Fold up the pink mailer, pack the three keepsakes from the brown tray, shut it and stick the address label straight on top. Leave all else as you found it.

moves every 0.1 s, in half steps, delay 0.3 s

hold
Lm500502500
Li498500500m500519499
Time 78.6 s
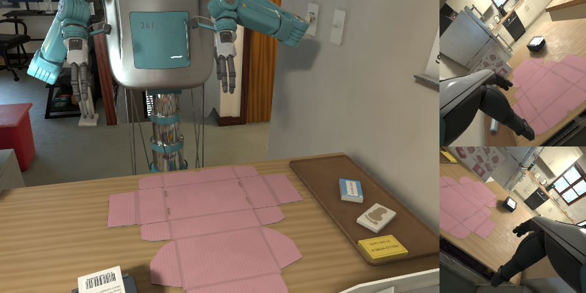C528 R404578480500600500519500402096t515488623i521606624m504606625e352577533 L500573486500600500481500598096t515512623i521394624m504394625e557546546

Li496500500m500544485
Li495500500m501556462
Lm502542456
Li498500500m502519468
hold
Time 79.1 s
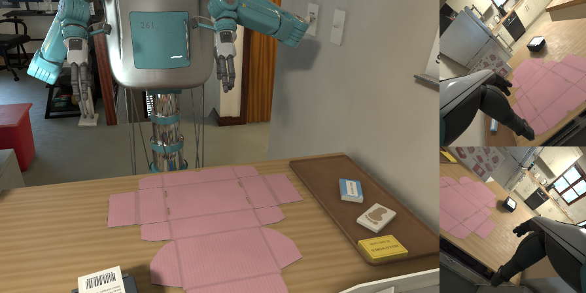C528 R404578480500600500519500402096t515488623i521606624m504606625e352577533 L500573486500600500481500598086t515512623i518395624m504426618e557546546

Lm500501493
Li500501500m500500495
R525500486499486502500t500506501i500494501m500494500 L475508493498502499500t500494501i500506501
R564502462497466503500t500511501i500489501m500488500 L434522483494504500500t500489501i500511501
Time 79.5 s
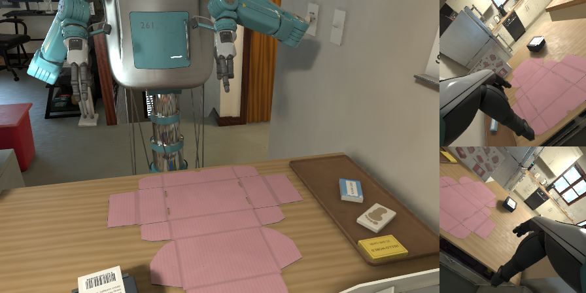C528 R404578480500600500519500402096t515488623i521606624m504606625e352577533 L500573486500600500481500598071t515512623i516395624m506457579e557546546

R588502443497452503500t500507502i500495501m500496500 L407532475492504499500t500488501i499514499
R594502437497448503500t500519502i500489502m500493500 L401534473492504499500t500489499i499514492
R596500440497448503500t500503500i500498500m500497500 L400532475492504499500t500489493i500514485
R597500443495448502500t500508501i500494501m500496500 L400532475492506499500t500487486i501511485e422518458
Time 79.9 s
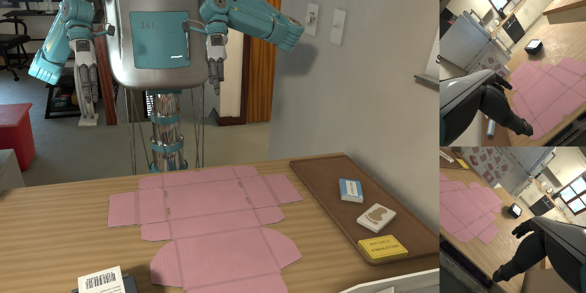C528 R412578475498600499535499406087t515496624i521597626m504598625e355576529 L492576484500600497483503598059t515504624i516404625m506456574e552549542

R597500443495446502500t501518499i499487500m500492500 L425524482t500489484i500503492
R596500440495446502500t500496499i500503499m500499500 L467510492t500496491i501502496
R597500441495448502500t500506500i500497500m500496500 Lt500498496i500499500
R599500441495448502500t500486499i501509499m500504500 L502500501t500496500i501505499m500500499
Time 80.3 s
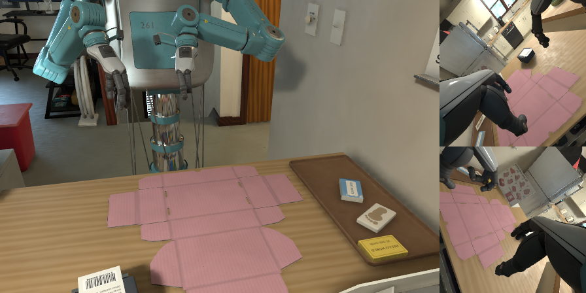C528 R433578462496600496567500426074t515505626i521592627m504595625e366571516 L471583478501600492486508599034t516488615i516422610m506456574e535554532

R595502442495448502500t500491499i500504499e570432450 Lt500498498i500501499m500501500
R592502443495448502500i500505499m500503500e577422454 Lt500495499i500504499m500500499
R579500449495456502500 Lt500500498i499499499m500500501
R562500461496466500500 Li500499500
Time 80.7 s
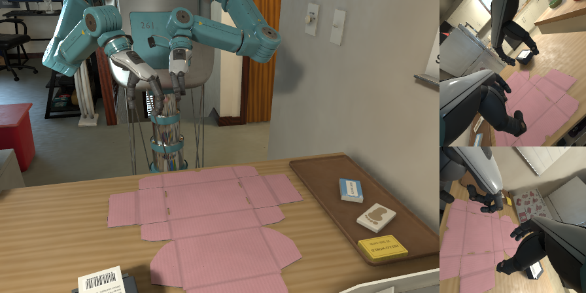C528 R453579449495600492590501457071t515506626i521591626m504592625e381561505 L469583478501600492486508599029t516484609i516424608m506456574e532555531

R550500470497474501500
R544500474497476501500
R539500476497478501500
R523500485
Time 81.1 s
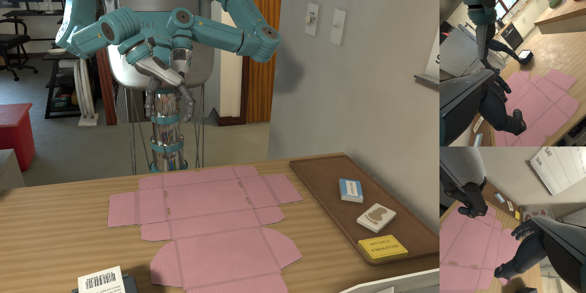C528 R468579440496599488599502485080t515500625i521594626m504594625e397546497 L469583478501600492486508599027t516483607i516424607m506457575e532555531

R508498497498496499500
hold
hold
R501502498
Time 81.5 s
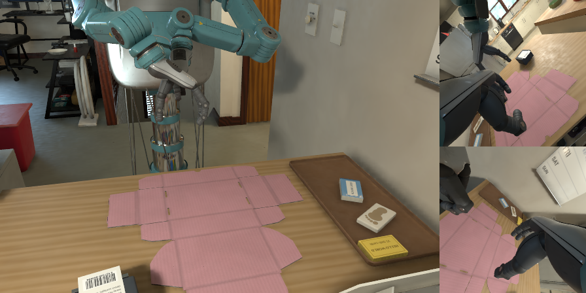C528 R475579436497599487600503497080t515499625i521594626m504594625e411533497 L469583478501600492486508599028t516483607i516423608m506457575e532555531

hold
hold
L500500500
hold
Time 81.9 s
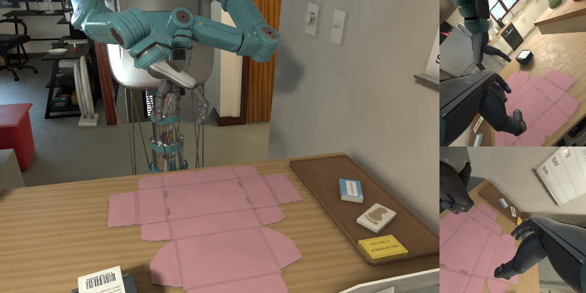C528 R475579436497599487600503498080t515499625i521594626m504594625e411533497 L469583478501600492486508599028t516483607i516423608m506457575e532555531

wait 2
R500506500e495508496 L501506498e497518503
R500518500e493522495 L501518498e491540507
R500530500e495538496 L500530500e488556508
R500538500e497550497 L500538500e488562508
R500546500e499556497 L500548500e488568508
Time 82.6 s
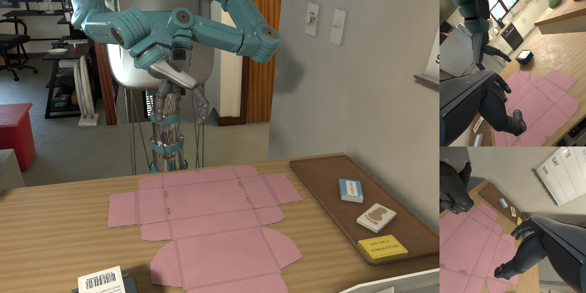C528 R475579436497599486600503498080t515499625i521594626m504594625e411533497 L469584478501600492486508599028t516483607i516423608m506457575e532556531

R499550497e498558495 L500550500e490568509
R500550500e498558495 L500546500e492564505
R500544500e496556494 L500544500e492560503
R500538500e496552494 L500538500e494554500
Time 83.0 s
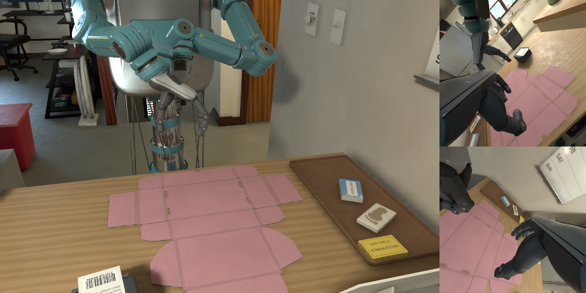C528 R475587436497599487600503498080t515499625i521594626m504594625e410543496 L469592478501600492486508599028t516483607i516423608m506457575e529569533

R500540500502500501500e496552494 L500540500e494554500
R500542500e497556492 L500542500e492558499
R500546500e495562492 L500546500e492560499
R501544498e492562493 L500544500e492560499
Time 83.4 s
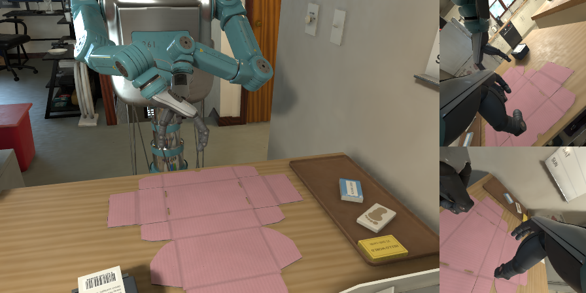C528 R475597435497599487600503498080t515499625i521594626m504594625e409556495 L469602478501600492486508599028t516483607i516423608m506457575e528582534

R500544500e494562493 L500544500e491560501
R500544500e494560493 L500544500e491558501
R500542500e495558492 L501542498e490556498
R500544500e495560492 L500544500e490558498
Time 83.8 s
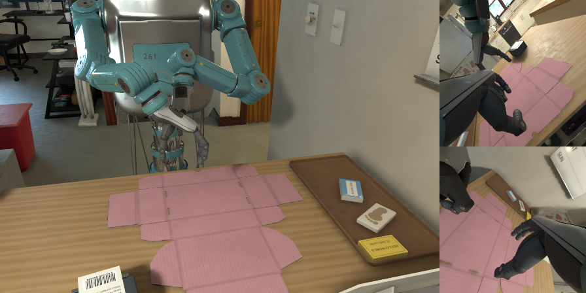C528 R475607435497599487600503498080t515499625i521594626m504594625e408568493 L469611477501600492486508599028t516483607i516423608m506457575e526595534

R498542499e495560492 L500542500e490558498
R500542500e495560492 L500542500e489558500
R500540500e495558492 L500542500e487558499
R500542500e495558492 L499542502e487560499
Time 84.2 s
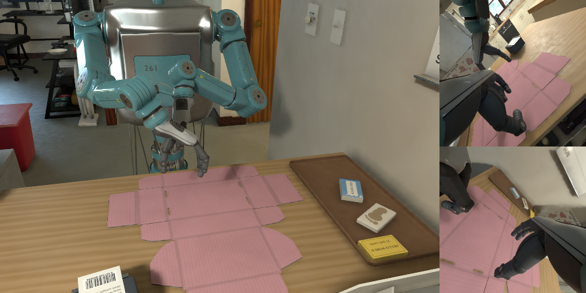C528 R475616435497599487600503498080t515499625i521594626m504594625e407581492 L469620477501600492486508599028t516483607i516423608m506457575e524607534

R500542500e495560492 L500542500e485560501
R500540500e495558490 L500540500e482560502
R500530500e494554487 L500532500e479558499
R500518500498500499500e495542490 L500520500e479548499
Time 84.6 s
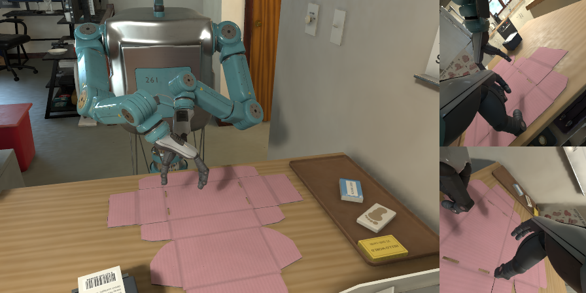C528 R475625435497599487600503498080t515499625i521594626m504594625e406594490 L469629478501600492486508599028t516483607i516423608m506457575e522620534

L500508500e481528506
Le488510508
hold
hold
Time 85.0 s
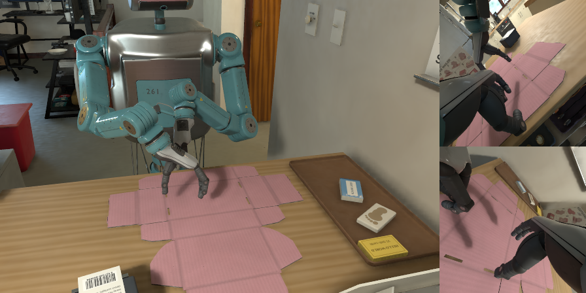C528 R475632435497599487600503498080t515499625i521594626m504594625e405605487 L469636477501600492486508599028t516483607i516423608m506457575e518632534

hold
R497532501 L497520501
R497560503500502500500 L497538501498500499500
R496560500 L497546501
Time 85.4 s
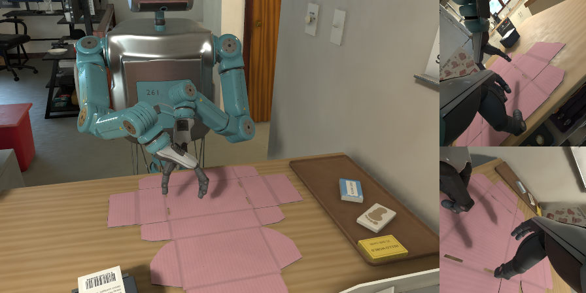C528 R475632435497599486600503498080t515499625i521594626m504594625e405605487 L469636478501600492486508599028t516483607i516423608m506457575e516633535

R498538499 L497540501
R500524500 L497524501
R500518500 L497510501
R500514500
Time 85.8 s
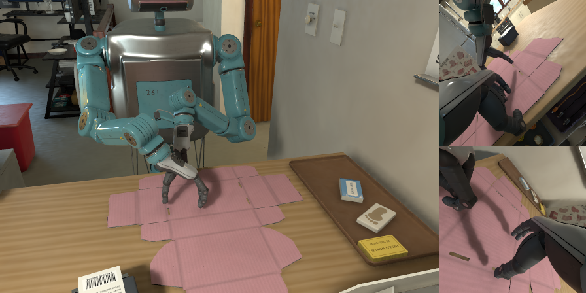C528 R474640436497599487600503497080t515499625i521594626m504594625e404609489 L468642478501600491486509599028t516483607i516423608m506457575e518635539

R498514499
hold
hold
R497524501 L503506499
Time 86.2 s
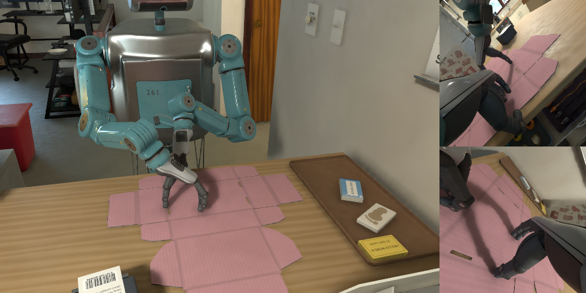C528 R474643436498599486600501497079t515499625i521593626m504594625e404610490 L468645478501600491486509599028t516483607i516423608m506457575e518636541

R497534501i501502500 L503510499
R497536501 L501512498
L501512496
Ri501504500 L504510491
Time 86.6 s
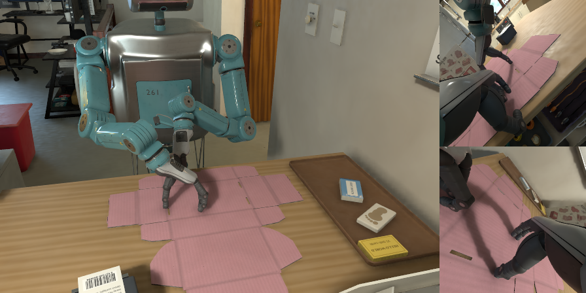C528 R475643436500599486600500497079t515499625i521593626m504594625e403611490 L468646478501600491486509599028t516483607i516423608m506457575e518636541

L503504486
L505500482
Rt500501499i502505499 L505500482
L502498488496502499500
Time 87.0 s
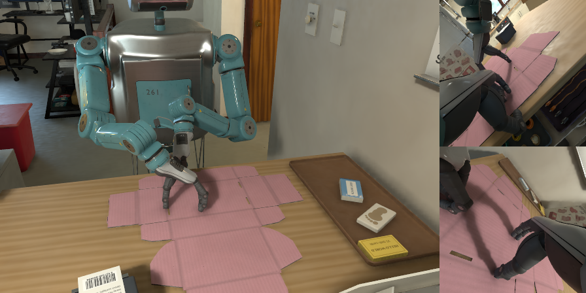C528 R475643436501599486600499497079t515499625i520592626m504594625e403611491 L468648478501600491486509599028t516483607i516423608m506457575e519636542

Ri502506499 L504494491488502498500
L503492493485500499500
Ri502506500 L503490493484498498500t500497499
R498534499t501501501i503506500 L503484493475500497500
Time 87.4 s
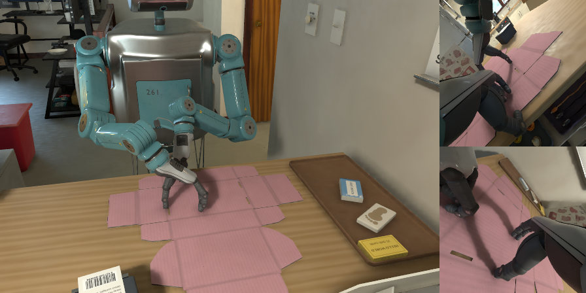C528 R475643436501599486600499497080t515499624i520593625m504594625e403611491 L468647476502599490487510599029t516485607i516423608m506457575e519636541

L503478493467500496500t500496498e524500511
L504470491464500495500
Ri503502500 L504468489464500495500
Rt503501501i503500500 L504478491475500497500t499495497
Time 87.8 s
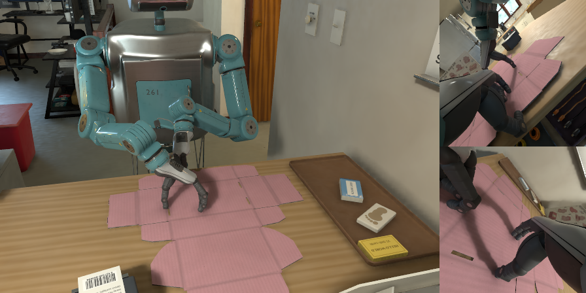C528 R475643436500599486600499497081t514499624i521596625m504594625e403611491 L469645475503597477487523596030t516485608i516423608m506457575e521636543

Ri502498501 Lt499500500
Rt504501501 Lt500502501
Rt504501500i502497501
Rt502503501i500495501m500499500 L501502496
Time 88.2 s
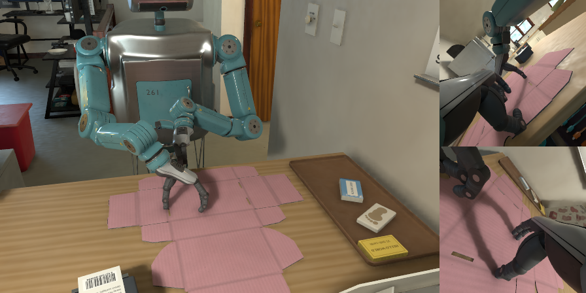C528 R475643435500599486600500497082t513499624i521599625m504594625e404611490 L469639473507589455489545589026t516481606i516423608m506457575e525636545

Rt502511501i500490501m500496500
Rt502519501i500485502m500493500 L501502496
Rt503521501i500484502 L500504494
Rt503519501i500485502
Rt503514500i500487501m500501500
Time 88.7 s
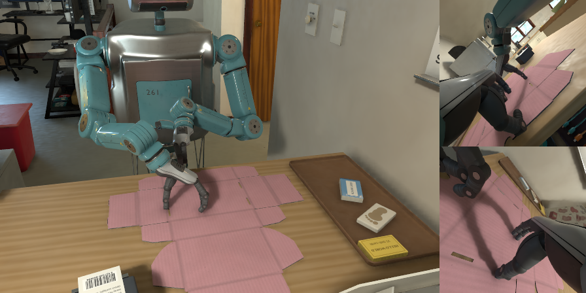C528 R475643436500599486600500497081t513499625i521598625m504593625e404611490 L469639473507589455489546588028t516483607i516423608m506457575e525636545

Rt502507500i501489501m500503500
Rt503504500i501491501m500504500
Rt503501500i501493501m500504500 L500504500508500501500
Rt502499500i501494501 L499508504522500504500
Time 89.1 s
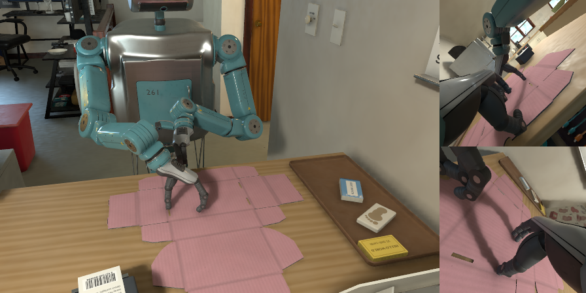C528 R475643436499599486600500497073t513505625i520597625m504588625e404611490 L469639473507589455489546588028t516483607i516423608m506457575e525636545

Rt502499500i501495501m500502500 L498510506530500505500
Rt502498500 L497510507535500505500
Ri501496501m500501500 L497512507535500505500
Rt502497500 L497512507535500505500
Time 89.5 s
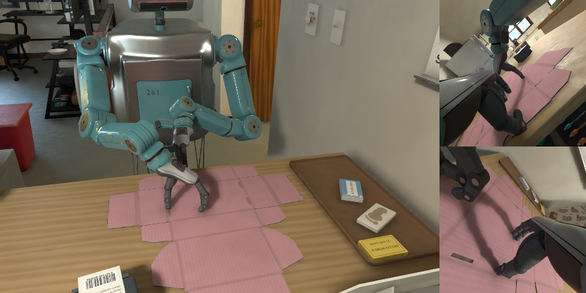C528 R475643436500599485600500497076t513504625i520597625m504592625e404611490 L469640474505592461488539591028t516483607i516423608m506457575e523636544

L498510506527500502500
L499504502515500501500
hold
Rm500501500 L501502498
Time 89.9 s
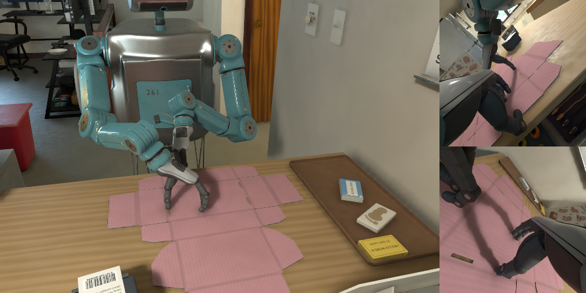C528 R475643436500599485600500497076t513504625i520597625m504593625e404611490 L468642477502599485487515598028t516483607i516423608m506457575e518636541

Ri501497500
hold
L501504496
L501512496e506498500
L500522494500498500500e509500504
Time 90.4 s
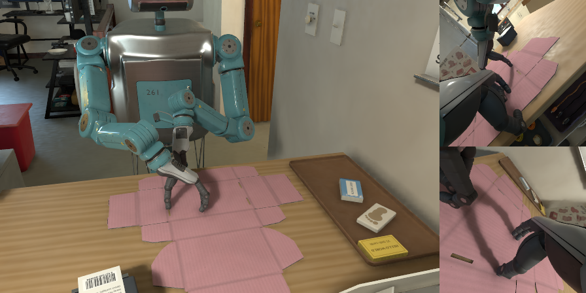C528 R475643436499599485600500497077t513503625i520597625m504594625e404611490 L468643478501600491487509599028t516483607i516423608m506457575e516636540

L501526492
L501526492
L504516489
L504506484
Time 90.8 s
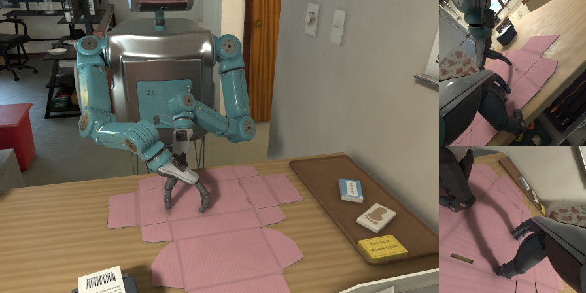C528 R475643436499599485600500497077t513503625i520597624m504594625e404611490 L468645477502600491486509599028t516483607i516423608m506457575e518636540

L505502481
L503502482
L503498486494500500500
L502496488488498498500
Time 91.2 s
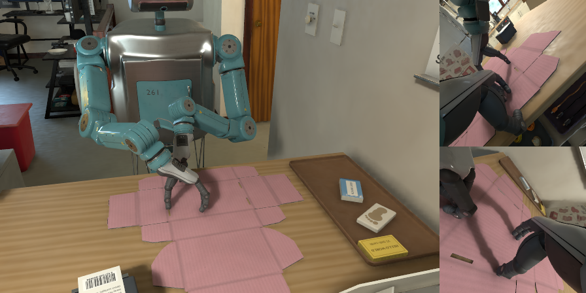C528 R475643436499599485600500497077t513503625i520597624m504594625e404611490 L469648475502600491486509599028t516483607i516423608m506457575e518636541

L504494491485498499500t500496498
L502490490484500498500t499496498
L502484490475500497500t499495497
L504478491467500496500t498495497
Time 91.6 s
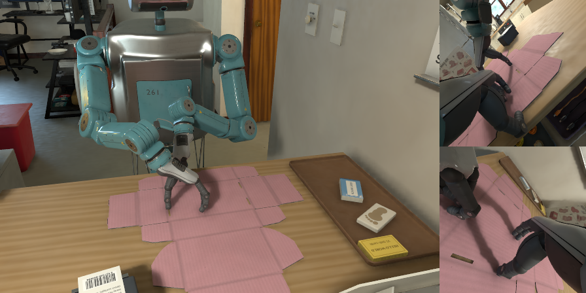C528 R475643436499599485600500497077t512503625i520597624m504594625e404611490 L469647474503599486486514598031t517486608i516423608m506457575e519636541

L506472489462500494500t498494497
L505468487464498495500t497494496
L500482494478500496500t499499499
Lt501502501
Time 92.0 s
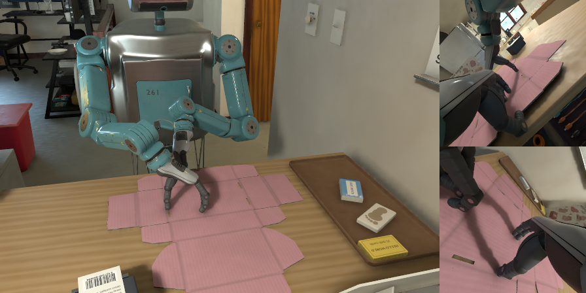C528 R475643435499599485600500497079t511503625i519597624m504595625e404611490 L469643474505595468487532594030t517485608i516423608m506457575e521637544

Lt501503501
hold
hold
Lt500501500
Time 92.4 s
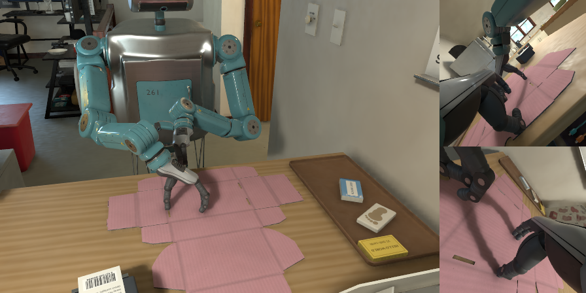C528 R475643435499599485600500497079t511502624i519597624m504594625e404611490 L469639472507589455488546588026t516481606i516423608m506457575e523637545

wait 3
L499506504514500503500e495498490
L497510507528500504500
L497510507535500505500
L496512509535500505500
L496512509535500505500
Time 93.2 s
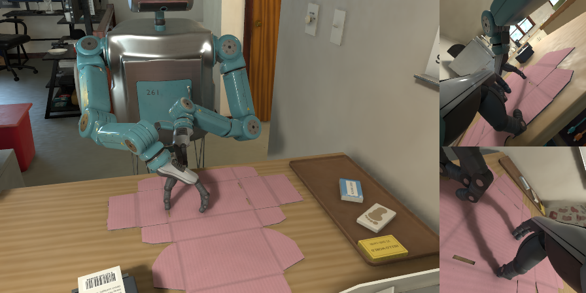C528 R475643435499599485600500497079t511502624i519597624m504594625e404611490 L469640473506591458487542590028t516483606i516423608m506457575e523637545

L497510507532500506500
L499506504520500503500
hold
hold
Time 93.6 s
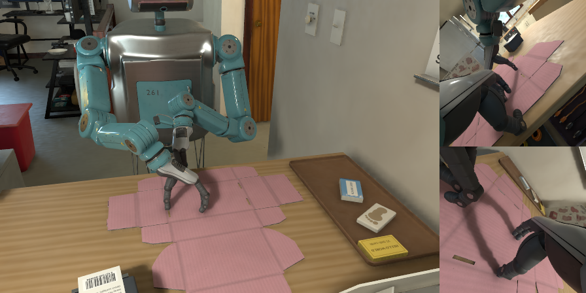C528 R475643435499599485600500497079t511502624i519597624m504594625e404611490 L468642476503598482486518597028t516483606i516423608m506457575e518636541

hold
L500512496500498500500
L498522493
L497528492
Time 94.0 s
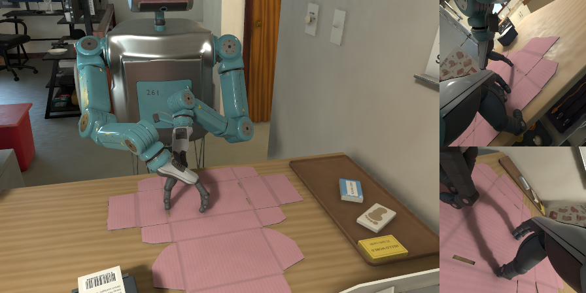C528 R475643435499599485600500497079t511502624i519597624m504594625e404611490 L468643477502600491486509599028t516483606i516423608m506457575e516636540

L497526492500498500500e505500504
L501518487
L505506482
L505502481
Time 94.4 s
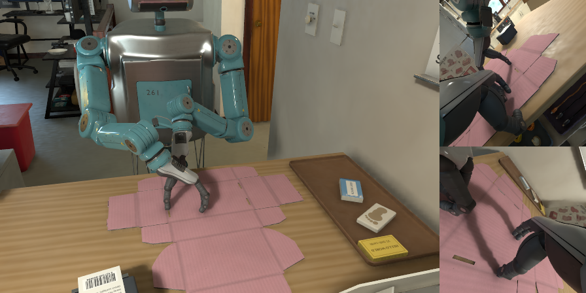C528 R475643435499599485600500497079t511502624i519597624m504594625e404611490 L467647476502600491485509598028t516483606i516423608m506457575e516637541

L505502482
L504498484494500500500
L502496488488500498500
L502494490485500499500
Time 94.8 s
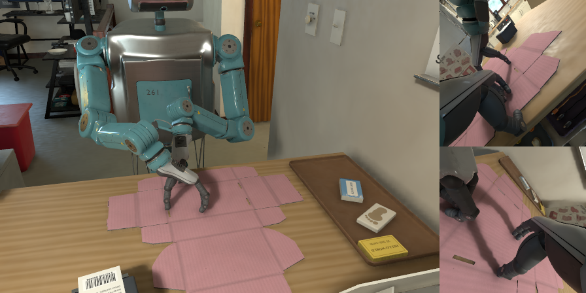C528 R475643435499599485600500497079t511502624i519597624m504594625e404611490 L468648474502600491485509598029t516484607i516423608m506457575e516636540

L502490490484500498500t499496499
L504484491475498497500t499495498
L504478489465498495500
L505470487462500494500t499493497
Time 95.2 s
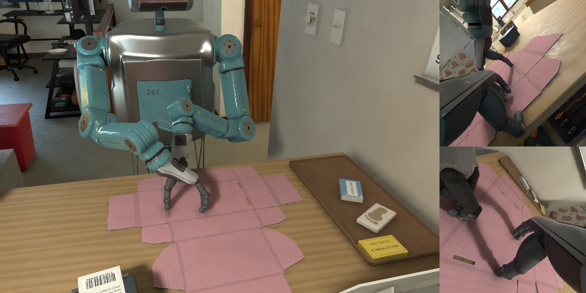C528 R475643435499599485600500497079t511502624i519597624m504594625e404611490 L468647473503599484485516598031t516486608i516423608m506457575e517636541

Ri502495501m501496500 L504468489464500493500t498494497
L501482496478500496500t500500499
Lt500502501
hold
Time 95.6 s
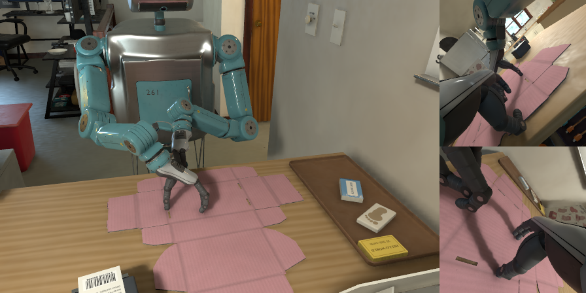C528 R475644435500599485600499497080t513501625i519598624m503595625e404611491 L468641471507592461486540591026t516481606i516423608m506457575e520637544

hold
L499506502516500504500e494496487
L496512505530500505500
L495512507536500505500
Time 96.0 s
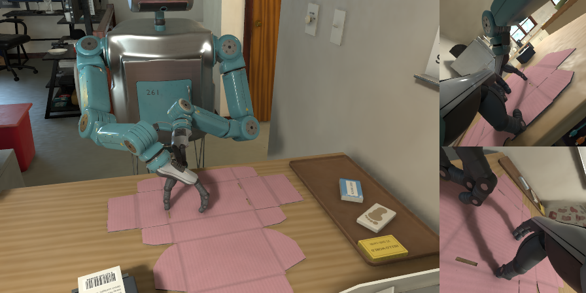C528 R475644435500599485600499497079t512501624i519597624m504593625e404611490 L469639470508589455486546588027t516482607i516423608m506457575e522637545

L495512509536498505500
L495514507532498506500
L496516505528500504500
L499518502518500503500
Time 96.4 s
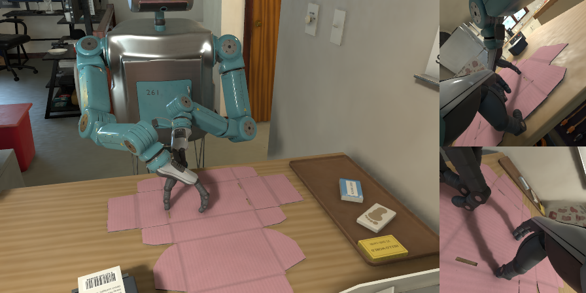C528 R475644435500599485600499497079t512501624i518597624m504593625e404611490 L468641473505596474485526595028t516483607i516423608m506457575e519637542

L500520500508500501500
L501522498
L501522498
hold
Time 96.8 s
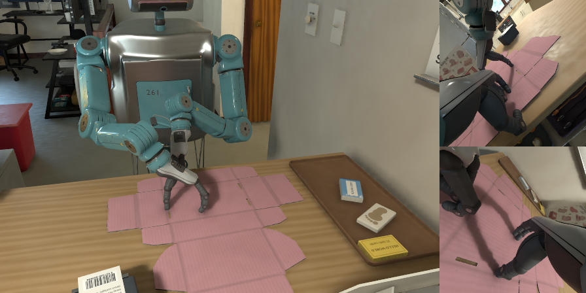C528 R475644435500599485600499497079t512501624i518597624m504593625e404611490 L467645475502600491484509598028t516483607i516423608m506457575e514636539

L501506498
hold
hold
R492536503 L503504493t500501500
